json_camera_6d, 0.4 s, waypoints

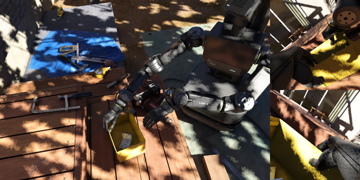R -137 213 1041, -12 90 42, -79 17 -59, 0, tips 14 35 104, 19 46 105, 7 43 105, -10 39 102, -23 41 92. L 70 163 995, -29 70 65, 83 -15 54, 35, tips 13 -16 104, 18 -63 106, 3 -63 105, -10 -63 102, -23 -65 92. Camera 1135, -6 -68 -73
{"right": {"position": [-0.137, 0.213, 1.041], "rotation": [0.607, 0.405, -0.684, -0.785, 0.172, -0.595], "gripper": 0.000, "thumb": [0.014, 0.035, 0.104], "index": [0.019, 0.046, 0.105], "middle": [0.007, 0.043, 0.105], "ring": [-0.010, 0.039, 0.102], "little": [-0.023, 0.041, 0.092]}, "left": {"position": [0.070, 0.163, 0.995], "rotation": [-0.476, -0.694, 0.540, 0.830, -0.152, 0.536], "gripper": 0.035, "thumb": [0.013, -0.016, 0.104], "index": [0.018, -0.063, 0.106], "middle": [0.003, -0.063, 0.105], "ring": [-0.010, -0.063, 0.102], "little": [-0.023, -0.065, 0.092]}}

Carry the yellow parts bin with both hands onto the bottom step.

{"right": {"position": [-0.137, 0.213, 1.040], "rotation": [0.607, 0.405, -0.684, -0.785, 0.169, -0.597], "gripper": 0.000, "thumb": [0.013, 0.060, 0.090], "index": [0.016, 0.029, 0.097], "middle": [0.004, 0.034, 0.099], "ring": [-0.010, 0.035, 0.100], "little": [-0.023, 0.041, 0.092]}, "left": {"position": [0.063, 0.168, 0.993], "rotation": [-0.470, -0.685, 0.556, 0.832, -0.133, 0.539], "gripper": 0.034, "thumb": [0.012, -0.016, 0.105], "index": [0.018, -0.063, 0.106], "middle": [0.003, -0.063, 0.105], "ring": [-0.010, -0.063, 0.102], "little": [-0.023, -0.065, 0.092]}}
